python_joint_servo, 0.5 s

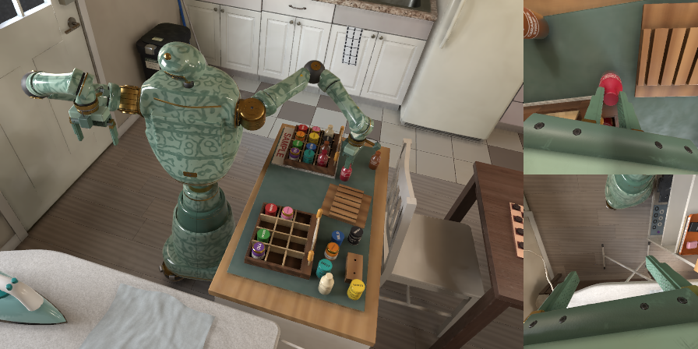R joints 135 56 -89 118 -107 139 -165, 331 -245 337, 0 0 -100, 0 100 0, 110. L joints 68 140 -92 102 131 -80 -140, 39 666 102, 0 0 -100, 87 -50 0, 23. Torso joints 360. Base. Camera 1227 354 1149, -71 -3 -70, -11 99 6
right.servo_j([2.354, 0.983, -1.545, 2.062, -1.861, 2.424, -2.878])
right.gripper.move(0.110)
left.servo_j([1.195, 2.449, -1.604, 1.772, 2.279, -1.388, -2.444])
left.gripper.move(0.023)
torso.move(0.360)
base.move(0.000, 0.000, 0.000)

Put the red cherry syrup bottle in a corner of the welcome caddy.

left.servo_j([1.046, 2.434, -1.369, 1.877, 2.384, -1.457, -2.300])
left.gripper.move(0.019)
